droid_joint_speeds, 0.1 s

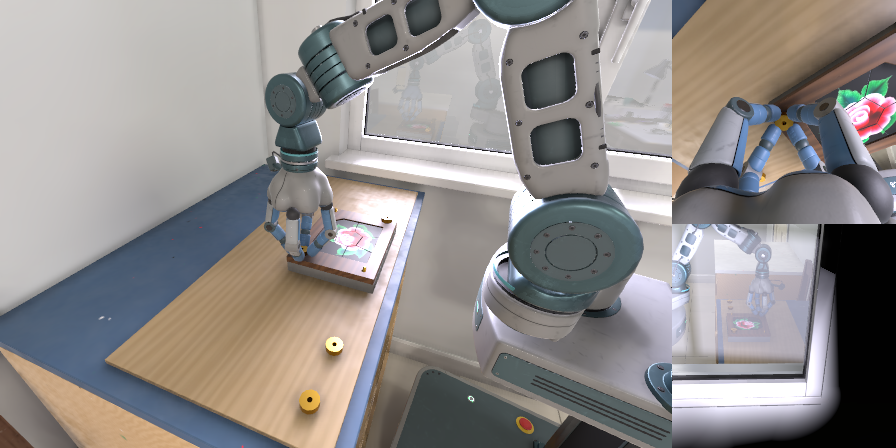R joints -66 64 17 109 0 54 160, 492 161 60, 0 0 -100, -93 -36 0, 19, tips 0 -19 156, 19 0 157, 0 19 157, -19 0 156. Torso joints 529. Base. Camera 216 545 393, 40 -76 -51, -87 -49 4

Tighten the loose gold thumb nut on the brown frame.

[-0.01, 0.00, -0.01, 0.00, 0.01, 0.01, -1.87, 0.87, 0.000, -0.037, 0.010, 0.047, 0.000, 0.016, 0.000, 0.047, 0.016, -0.047, 0.000, 0.015, -0.002, 0.000, 0.000, 0.00]
